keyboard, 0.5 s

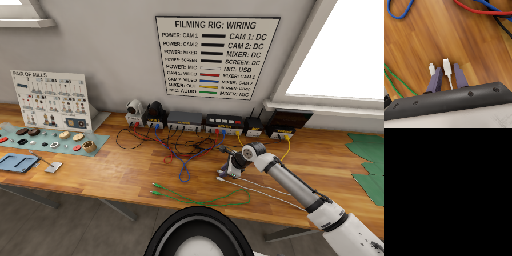R 155 601 304, -33 94 12, 34 0 94, 29. Base. Camera 1466, 0 70 72, 100 0 0

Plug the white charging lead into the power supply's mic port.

> r3 x29
